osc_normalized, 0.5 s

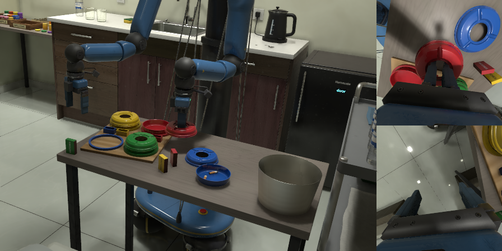R 539 -214 67, 0 0 -100, 0 100 0, 94. L 389 228 82, 0 1 -100, 83 56 0, 17. Base. Camera 1424 1099 653, -72 -58 -38, -65 76 7

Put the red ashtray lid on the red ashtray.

[0.000, 0.000, 0.000, 0.000, 0.000, 0.000, -1.00, -0.092, -0.692, -0.034, 0.000, 0.000, 0.000, 0.54, 0.000, 0.000, 0.000]
